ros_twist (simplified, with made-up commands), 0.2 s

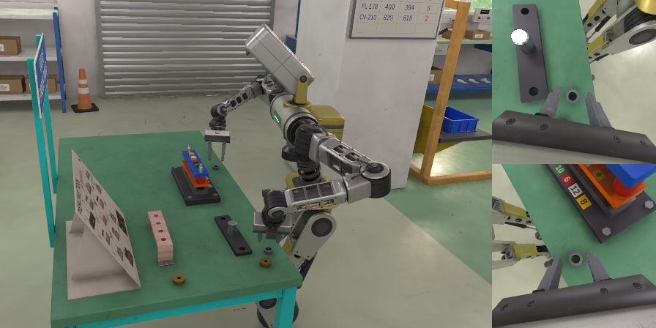R 305 -262 51, 8 50 -86, 99 -17 0, 46. L 197 388 54, -7 -50 -86, -99 16 -1, 46. Base. Camera 505 1632 861, -16 -90 -40, -99 15 6

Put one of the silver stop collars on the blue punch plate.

right_twist: {linear: {x: 0.000, y: 0.000, z: 0.000}, angular: {x: 0.00, y: 0.00, z: 0.00}}
right_gripper: {position: 0.046}
left_twist: {linear: {x: -0.002, y: 0.003, z: -0.005}, angular: {x: -0.01, y: 0.01, z: -0.03}}
left_gripper: {position: 0.046}
cmd_vel: {linear: {x: 0.000, y: 0.000}, angular: {z: 0.00}}
